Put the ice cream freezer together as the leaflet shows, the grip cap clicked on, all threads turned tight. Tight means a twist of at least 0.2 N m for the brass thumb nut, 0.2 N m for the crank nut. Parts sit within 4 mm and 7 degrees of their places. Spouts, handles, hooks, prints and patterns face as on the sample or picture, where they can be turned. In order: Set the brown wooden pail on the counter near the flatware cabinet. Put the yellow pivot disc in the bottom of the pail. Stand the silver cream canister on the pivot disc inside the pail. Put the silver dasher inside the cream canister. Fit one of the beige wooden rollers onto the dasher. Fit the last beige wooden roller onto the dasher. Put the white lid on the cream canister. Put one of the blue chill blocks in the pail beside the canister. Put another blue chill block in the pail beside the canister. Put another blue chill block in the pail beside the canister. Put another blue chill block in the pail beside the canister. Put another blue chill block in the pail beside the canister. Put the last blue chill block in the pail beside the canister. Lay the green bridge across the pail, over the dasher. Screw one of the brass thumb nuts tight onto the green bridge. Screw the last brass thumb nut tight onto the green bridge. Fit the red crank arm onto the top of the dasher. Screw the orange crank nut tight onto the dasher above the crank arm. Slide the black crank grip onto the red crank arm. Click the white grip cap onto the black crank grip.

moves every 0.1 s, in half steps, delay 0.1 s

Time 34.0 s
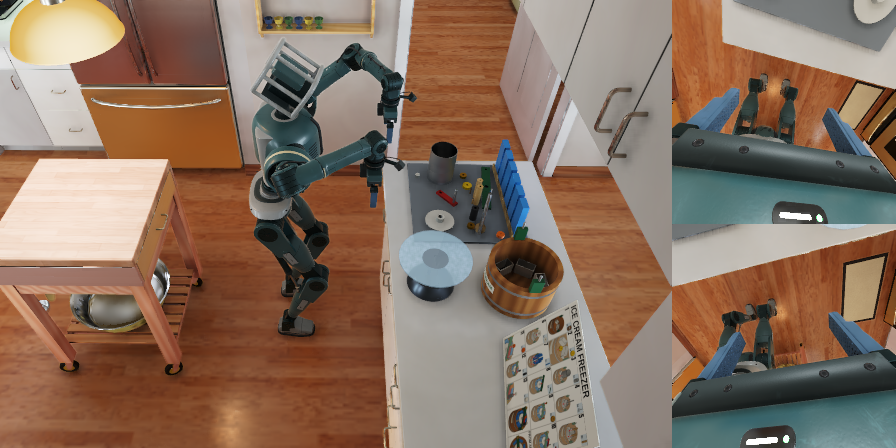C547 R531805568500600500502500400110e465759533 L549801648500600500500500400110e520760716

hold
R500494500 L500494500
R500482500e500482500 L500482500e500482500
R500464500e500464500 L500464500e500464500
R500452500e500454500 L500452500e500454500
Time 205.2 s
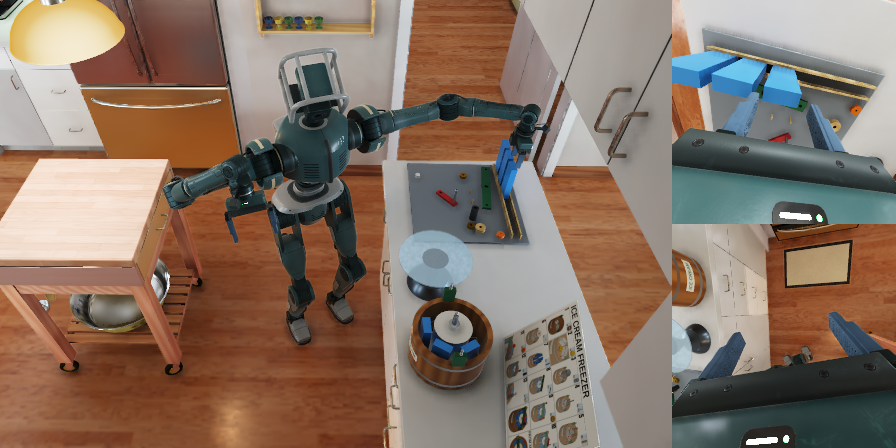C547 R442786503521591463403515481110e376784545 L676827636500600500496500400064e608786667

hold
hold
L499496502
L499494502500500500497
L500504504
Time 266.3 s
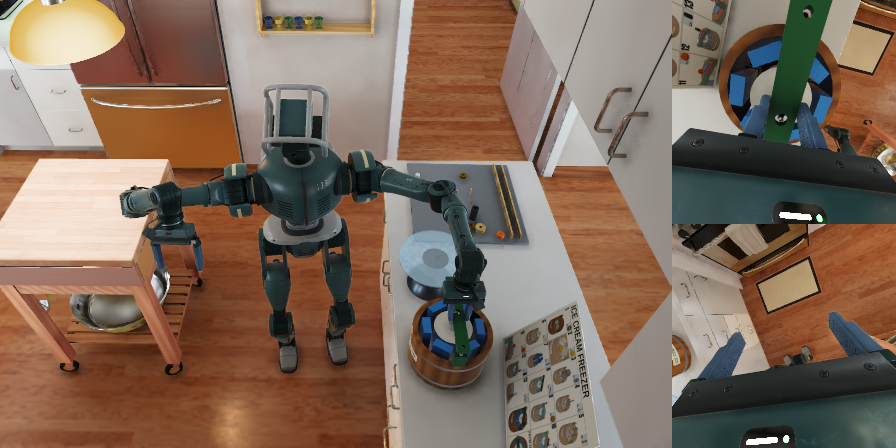C547 R392787473507591459402515515110e344784535 L587817451500599485400500502036e583775534

L500522500
L499530502
L499522502
L499514502
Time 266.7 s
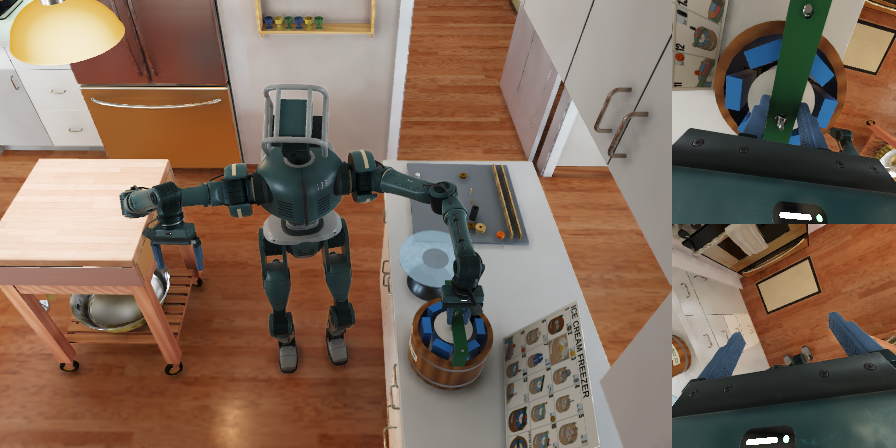C547 R392787473507591459402515515110e344784535 L587822451501599485400501503036e584777534

hold
hold
L499498502
hold
L499500502500500500512
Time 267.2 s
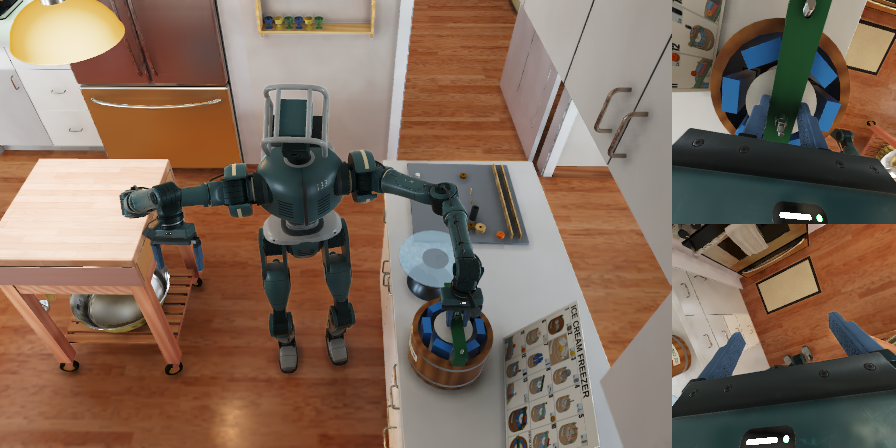C547 R392787473507591459402515515110e344784535 L587824451500599485400501503036e584778534

hold
hold
hold
hold
hold
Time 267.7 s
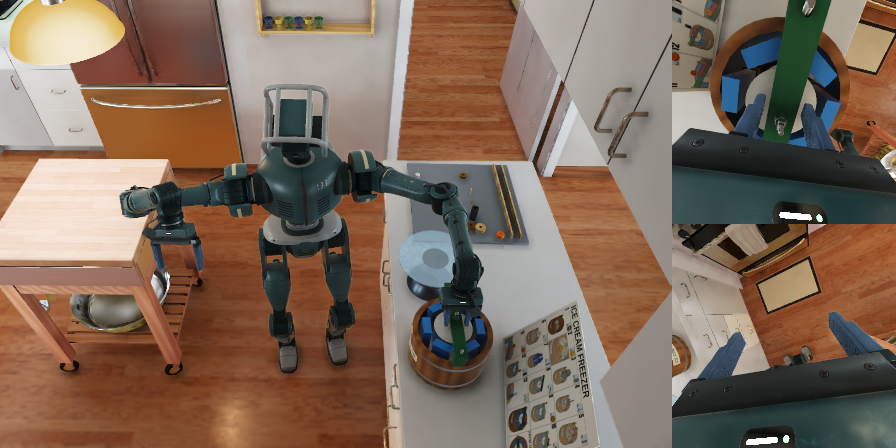C547 R392787473507591459402515515110e344784535 L587824451500599485400501503048e585778534

L500486500
L503468504500498500500
L508444514501492503500e496472507
L519430528503482504500e499464515
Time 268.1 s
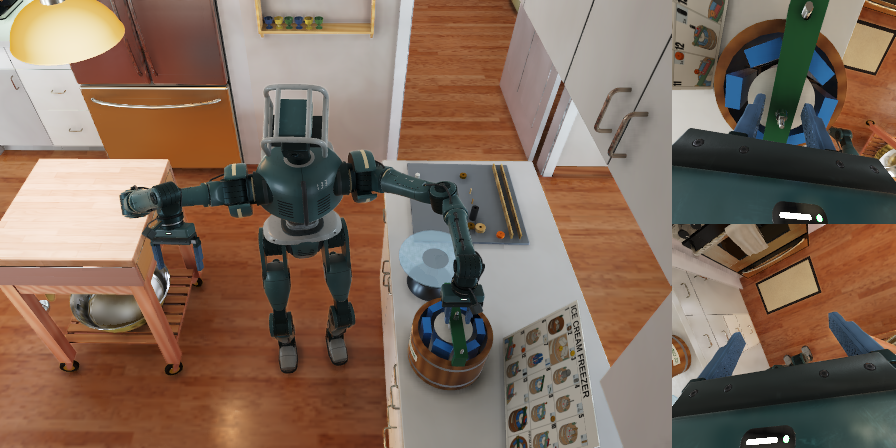C547 R392787473507591459402515515110e344784535 L588820452500599486400501501048e584777534

L534440550504468505500
L546462571506456506500
L554488582509452505500
L556510585509450505500
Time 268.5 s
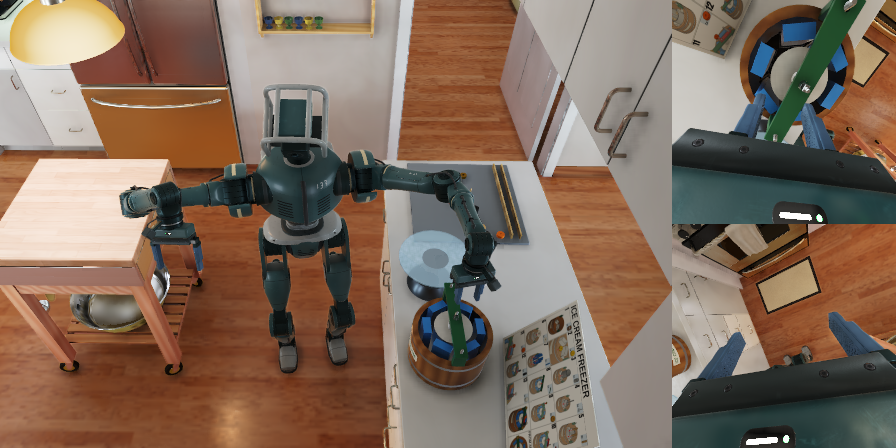C547 R392787473507591459402515515110e344784535 L595809464500599489403497476048e587772541

L554526584507450504500
L552536581507450504500
L544546570508456502500e530522557
L536554556506466501500e523522546
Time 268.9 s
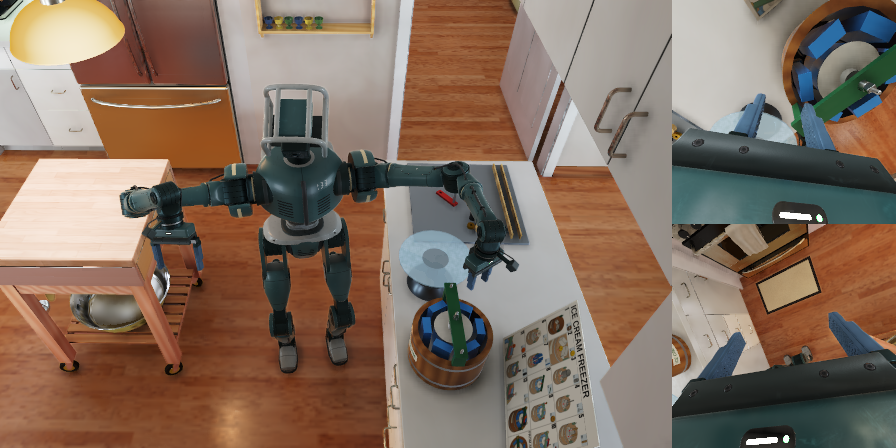C547 R392786473507591459402515515110e344784535 L607815481500600494419497442048e597776556

L522550535504480502500e516520534
L509536516502490501500
L503518504
hold
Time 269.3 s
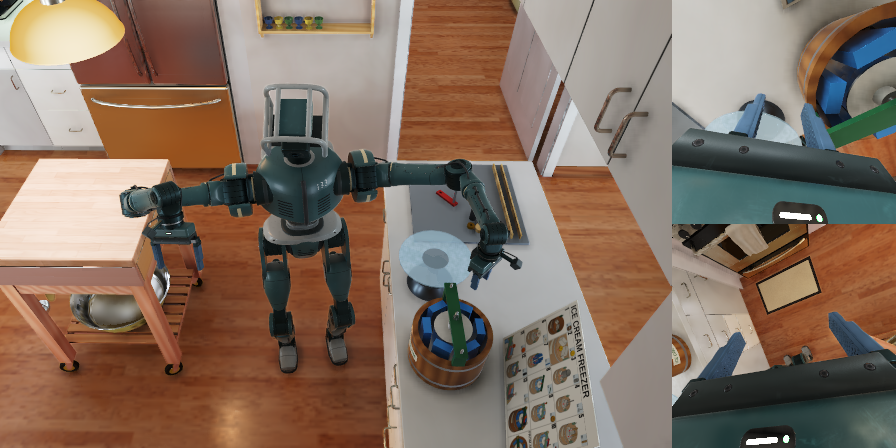C547 R392786473507591458402515515110e344784535 L611824488500600497427498431048e601780563

L500500500
hold
B499500501
B493501509
B481503525
